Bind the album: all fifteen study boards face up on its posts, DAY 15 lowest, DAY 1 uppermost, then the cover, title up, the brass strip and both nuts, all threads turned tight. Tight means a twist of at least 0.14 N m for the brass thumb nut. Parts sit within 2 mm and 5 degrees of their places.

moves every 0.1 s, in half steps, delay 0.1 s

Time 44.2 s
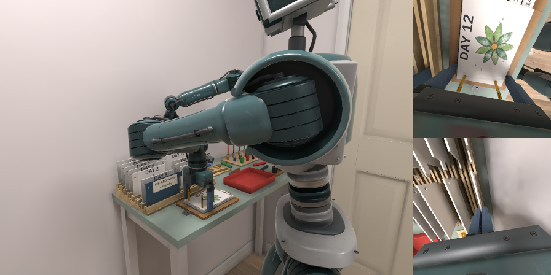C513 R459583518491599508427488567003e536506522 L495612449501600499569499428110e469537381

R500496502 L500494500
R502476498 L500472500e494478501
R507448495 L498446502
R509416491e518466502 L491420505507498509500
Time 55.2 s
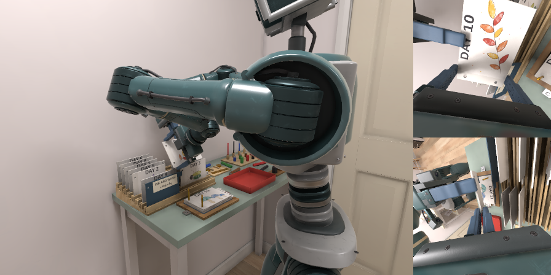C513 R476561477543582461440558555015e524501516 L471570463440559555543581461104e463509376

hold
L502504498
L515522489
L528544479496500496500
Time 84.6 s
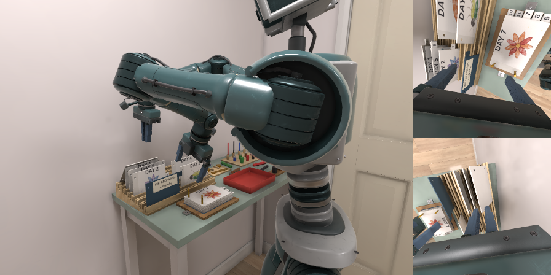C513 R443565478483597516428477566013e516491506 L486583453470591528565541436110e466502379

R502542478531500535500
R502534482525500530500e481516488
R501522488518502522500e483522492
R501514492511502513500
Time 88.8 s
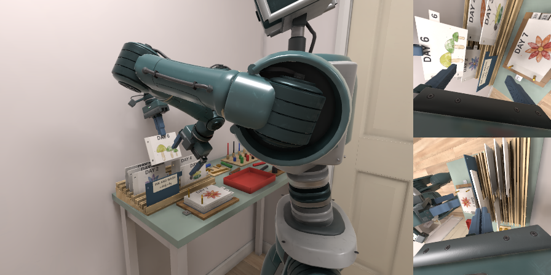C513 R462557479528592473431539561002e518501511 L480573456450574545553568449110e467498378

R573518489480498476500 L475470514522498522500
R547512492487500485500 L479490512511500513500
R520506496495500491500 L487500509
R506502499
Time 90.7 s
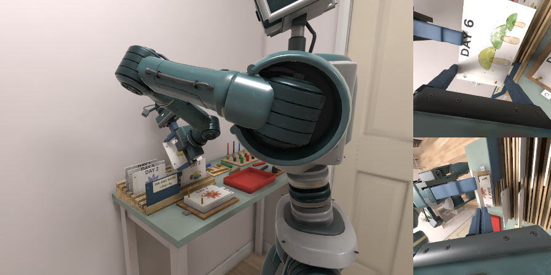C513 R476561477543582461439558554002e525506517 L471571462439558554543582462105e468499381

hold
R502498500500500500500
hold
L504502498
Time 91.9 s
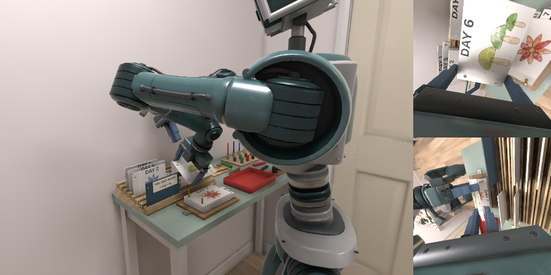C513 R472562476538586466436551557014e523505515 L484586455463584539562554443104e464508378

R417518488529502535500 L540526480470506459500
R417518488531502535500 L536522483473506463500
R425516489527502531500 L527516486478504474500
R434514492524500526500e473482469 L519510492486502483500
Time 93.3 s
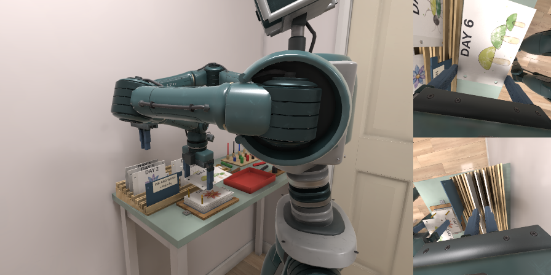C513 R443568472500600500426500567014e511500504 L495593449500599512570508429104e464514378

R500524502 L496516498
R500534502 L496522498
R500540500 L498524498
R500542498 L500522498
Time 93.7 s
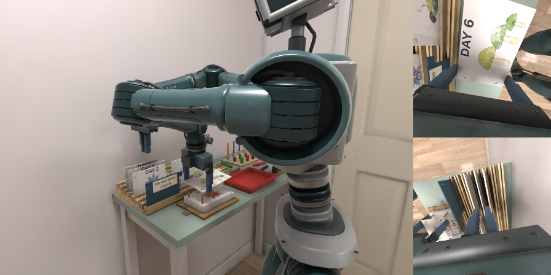C513 R443574472500600500426500567014e510503504 L494596449501599511570507429104e464517378

R500542500 L502520500
R500536500 L500518500
R502530500 L500518498
R500524500 L500520498
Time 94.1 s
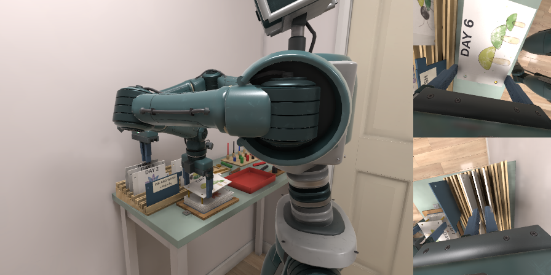C513 R444582472500600500426500567014e509507504 L494601449501599511570507429104e464520378

R500522500 L500524498496500500500e505508509
R500518500 L500530500486500501500e517512530
R500512500500500500486 L500532500476500502510e525516538
L500520500482500500500e518512526
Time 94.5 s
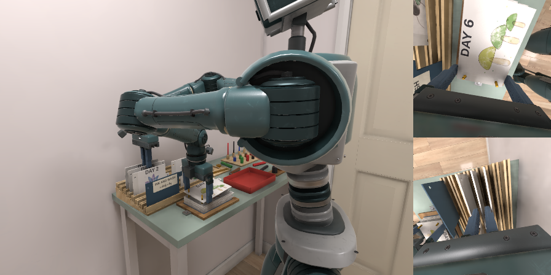C513 R444586472500600500426500567014e509509504 L494606449501600504570503429105e468523383

hold
hold
hold
hold
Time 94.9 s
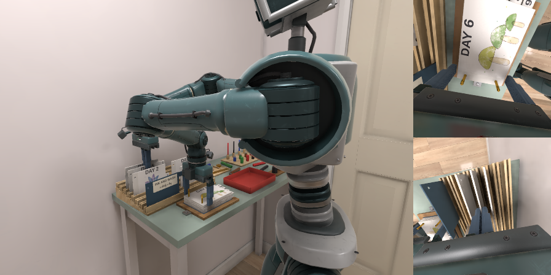C513 R444587472500600500426500567002e509509504 L494608449501600499570499428110e468523384

R500496500 L500496500
R500478500 L500474500
R500456500 L498448502504500504500
R500434500 L487428509513498515500
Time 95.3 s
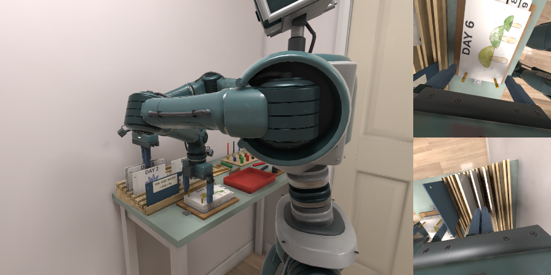C513 R444582472500600500426500567002e509507504 L494602449499600500570501428110e468520384

R500416500 L475420514524498524500
R502398500498500498500e512450499 L468426517531498531500e494428481
R510394501494500495500 L466436519535498537500
R544426506486500483500 L466442519535498537500
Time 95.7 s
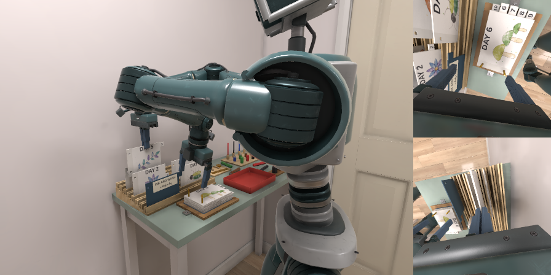C513 R444561472501600498426502567002e512497505 L488586452477595522567532433110e466505380

R577468511473500469500 L464440519535496537500
R593500513465500463500 L466440521535496537500
R597516515464498460500 L468440519535496537500
R589518512467498463500 L468444517533498535500
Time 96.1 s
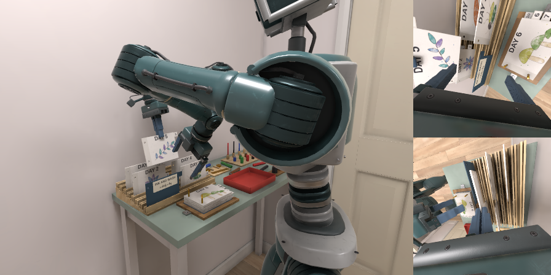C513 R463558475525594476430535563002e520501513 L480573456451576544555565448110e467497378

R575516509473498467500 L470452515527498531500
R554510507480500476500 L475474514518498520500
R534506505487500485500 L481492514511500511500
R516504503 L487500509
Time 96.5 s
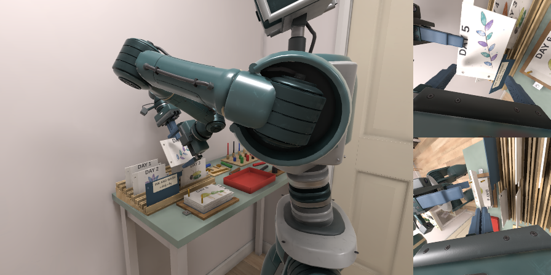C513 R475560477541583462438556555002e525506516 L475567459440560553544580459110e467496378

R504502500498500498500
hold
hold
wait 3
L491508507
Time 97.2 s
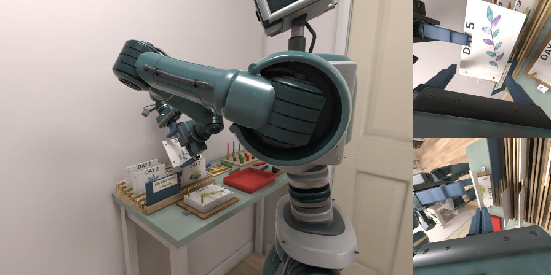C513 R476561477543582461439558554002e525507517 L474567460440559554543581460110e467497379

L483514514e503506508
L483516514
L487510511500500502488
L493506505
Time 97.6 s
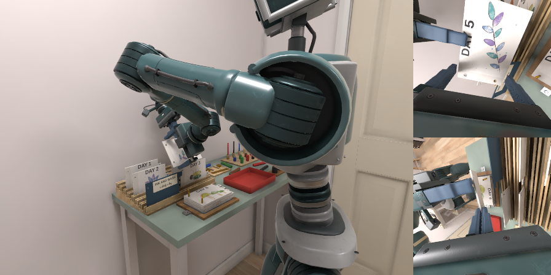C513 R476561477543582461439558554002e525507517 L471569462440559554543581460110e468498380

L498502502500500500500
hold
hold
L500502500498498500491
R500500500500500500515
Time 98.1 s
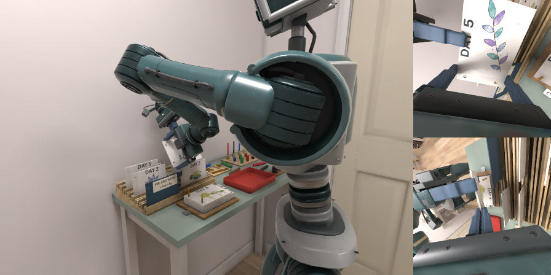C513 R476561477543582461439558555002e525507517 L471570463439558554543581460105e468498380

hold
R500498500
hold
L502502498
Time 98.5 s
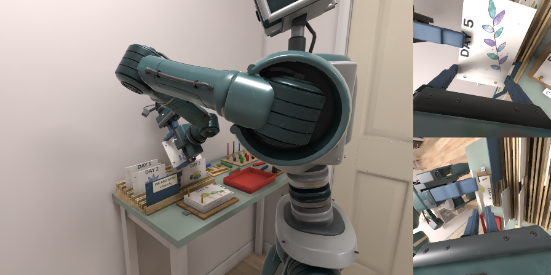C513 R476561477543582461439558555017e525507517 L471570463439559553543581460104e468499381

L513522489
L526544478498502496500
L539552473488504481500
R500502502500500502500 L547552472475504466500
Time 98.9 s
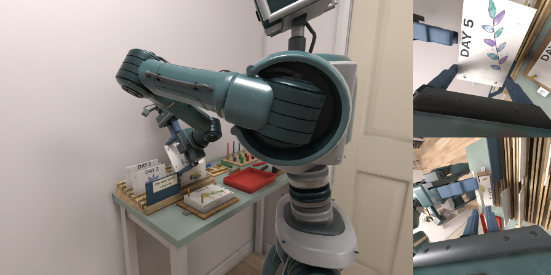C513 R476561477543582461439558555017e525507517 L475577460441562553545579458104e467502381

R503506512507500509500e513490507 L549546474468506459500
R504512526515500515500e525486512 L546538478466506457500
R504516543520500522500e540490520 L544532480466506455500
R507520555527500529500e552494525 L544532480466506455500
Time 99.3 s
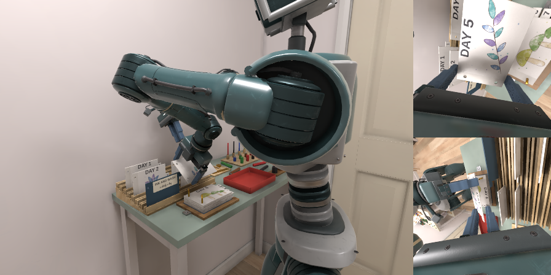C513 R476563481535588467435548558017e531505520 L485586454467587536563549440104e466504379

R506522561531500533500e560492526 L542528480470504459500
R506522563531500535500 L540524482473504463500
R507518559529502531500 L528518485480504474500
R505514549524502526500 L517512490488502483500
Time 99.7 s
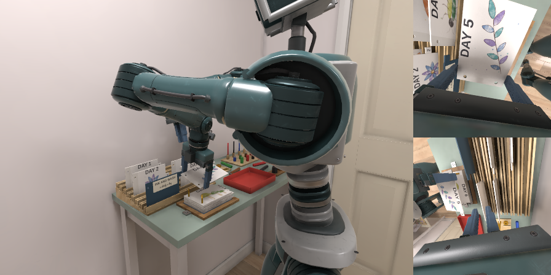C513 R478567494512599489427517566017e544504525 L494592450495599516570515430104e465510379

R503510534516500520500 L508504497493502491500
R500506520511500511500
R499502508506500505500
R500500502
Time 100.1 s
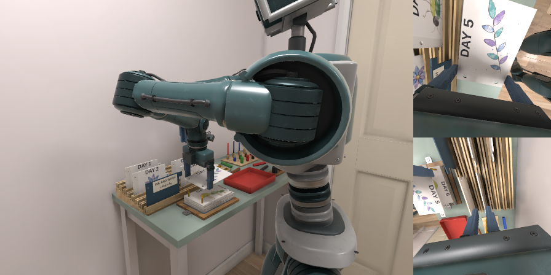C513 R479569501500600500426500567017e549505526 L495592450501599511570508429104e465511379

hold
hold
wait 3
R500512500 L498510496
R502524500 L497520494498498500500
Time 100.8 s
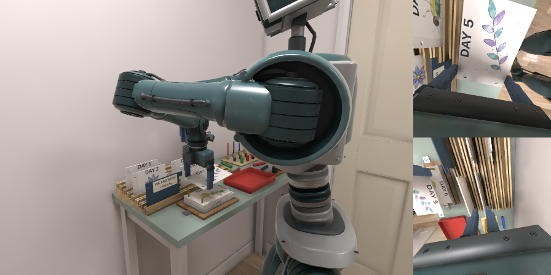C513 R479569501500600500426500567017e549506526 L495593449500599512570508429104e465512379

R502534500 L496524496
R500542500 L498524500500500500500
R500542500 L500522500
R500540500 L500520500
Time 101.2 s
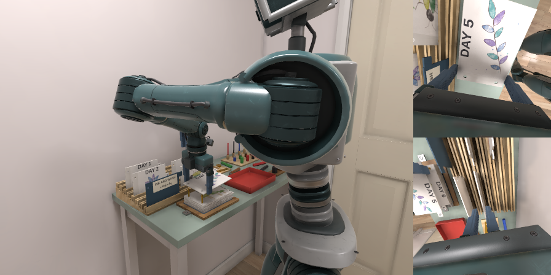C513 R479576501500600500426500567017e549508526 L495597449500599511570507429104e465514379

R500534500 L500518498
R500530502 L500518498
R500526500 L500520498
R500522500e492498497 L500524498496500500500
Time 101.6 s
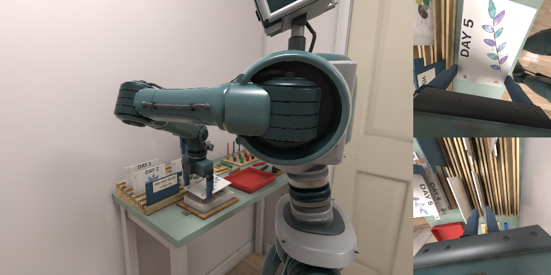C513 R479585501500600500426500567017e547510526 L495602449500599512570508429104e465517380

R500516500e494498499 L498526498486500501500e514510527
R500510500500500500483 L498526498478500502510
L500516498482498500500
R500502500
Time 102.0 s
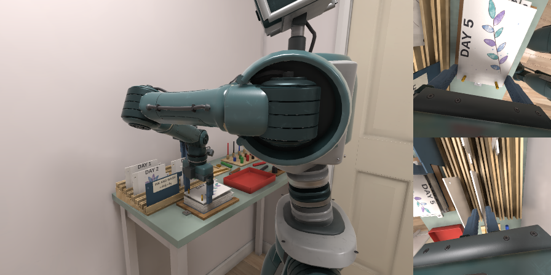C513 R479588501500600500426500567016e547510526 L494607449499600502570502429108e468519385

hold
hold
hold
R500496500 L498496502
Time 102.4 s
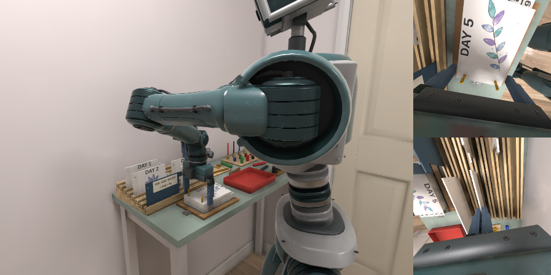C513 R479588501500600500426500567002e547510526 L495607449500600499571500429110e469520386

R500474500 L498474502
R500448500 L496450502504500504500
R500420498 L487432507515500515500
R500402496498500498500 L477422514524498526500
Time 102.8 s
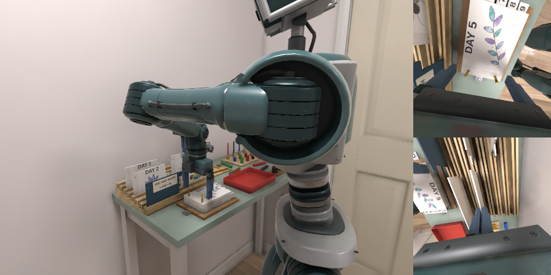C513 R479577501500600500426500567002e549508527 L493598449495600504570507429110e467513384

R498400480491500489500 L468426517531498533500e501424488
R496414459480500478500 L466438519533498537500
R492450439471498467500e440478478 L464442519535496537500
R491488427464498460500e420492470 L464440517535496537500
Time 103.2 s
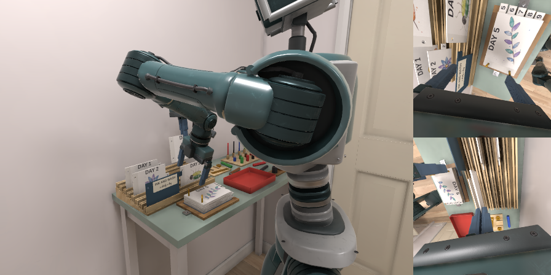C513 R478560493515598486427520566002e542502524 L486583453468591528565542437110e468498381

R491506427464500458500 L464440517535498537500
R492506433467500463500 L466440517535498535500
R495504449474498473500 L470444517533498533500
R497504470483500484500 L472454515527498529500
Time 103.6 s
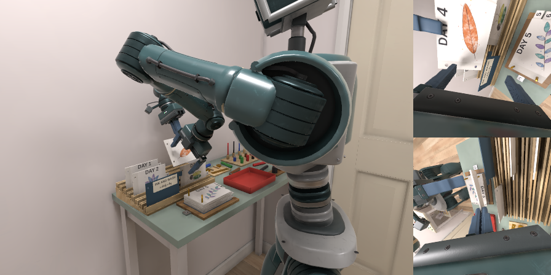C513 R476561479540584464437554556002e527505518 L478570457446569548551572453110e469492379

R499502486 L476474516518498520500
R498500496498500498500 L481492514509498511500
L487500509503500506500
hold
